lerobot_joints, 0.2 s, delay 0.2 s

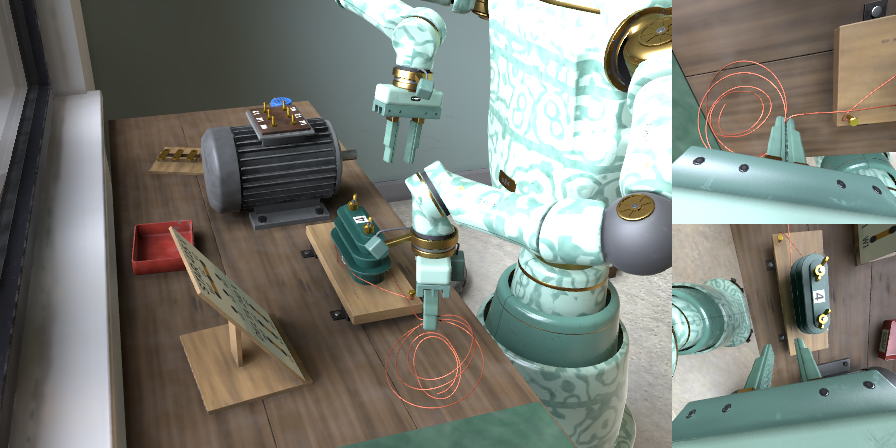R joints 107 27 -104 135 101 -87 41, 346 -54 201, 17 14 -98, 98 7 19, 30. L joints 67 51 -84 117 94 -104 -103, 399 230 57, 0 8 -100, -38 -92 -7, 1. Torso joints 294. Base. Camera 788 1015 716, -25 -83 -49, -96 29 0
{"right_j1.pos": 107.4, "right_j2.pos": 27.1, "right_j3.pos": -104.1, "right_j4.pos": 135.1, "right_j5.pos": 100.9, "right_j6.pos": -87.1, "right_j7.pos": 41.0, "right_grip.pos": 27, "left_j1.pos": 67.0, "left_j2.pos": 50.8, "left_j3.pos": -84.5, "left_j4.pos": 116.9, "left_j5.pos": 94.1, "left_j6.pos": -104.0, "left_j7.pos": -102.6, "left_grip.pos": 1, "t1.pos": 293.7, "forward.pos": 0.0, "left.pos": 0.0, "turn_left.pos": 0.0}

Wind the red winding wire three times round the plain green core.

{"right_j1.pos": 107.4, "right_j2.pos": 26.9, "right_j3.pos": -104.1, "right_j4.pos": 135.0, "right_j5.pos": 100.9, "right_j6.pos": -87.1, "right_j7.pos": 41.0, "right_grip.pos": 27, "left_j1.pos": 66.5, "left_j2.pos": 47.4, "left_j3.pos": -83.4, "left_j4.pos": 108.3, "left_j5.pos": 92.9, "left_j6.pos": -102.1, "left_j7.pos": -108.3, "left_grip.pos": 0, "t1.pos": 293.7, "forward.pos": 0.0, "left.pos": 0.0, "turn_left.pos": 0.0}
